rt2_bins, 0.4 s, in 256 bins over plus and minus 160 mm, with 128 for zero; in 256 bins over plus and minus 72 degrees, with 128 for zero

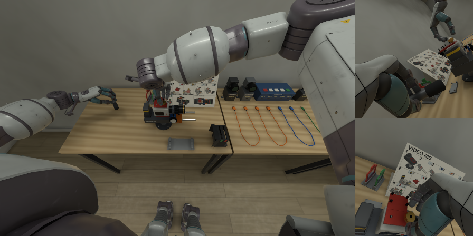R 557 156 244, -5 0 -100, 98 -20 -5, 36, tips 21 30 153, 34 86 155, 10 87 154. L 590 515 156, 40 -50 -77, -47 61 -64, 14, tips 22 -39 153, 34 -73 155, 9 -74 154. Base. Head 8 54. Camera 101 10 718, 58 8 -81, 14 -99 0

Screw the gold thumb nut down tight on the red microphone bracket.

0 128 127 129 126 129 206 177 128 128 128 128 128 128 128 128 128 128 128 128 128 128 128 255 128 128 128 128 128 128 128 128 128 128 128 128 128 128
